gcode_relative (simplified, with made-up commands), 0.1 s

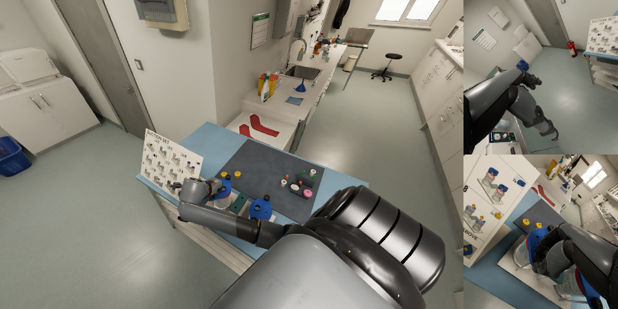R 485 -229 168, 0 -1 -100, 38 -93 1, 22, tips 15 27 124, 25 65 126, 6 64 125, -13 42 56. L 371 483 601, 0 0 -100, -100 0 0, 96, tips 17 13 122, 29 -106 123, 6 -107 125, -18 -107 121. Base. Head -38 45. Camera 115 -49 825, 56 -44 -71, -62 -79 0

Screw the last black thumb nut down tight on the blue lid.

T1 G91 G1 X-0.2 Y0.9 Z0.2 A0.1 B-0.1 C11.7 S24.7
T1 M100 (index) 0.1 2.0 0.3
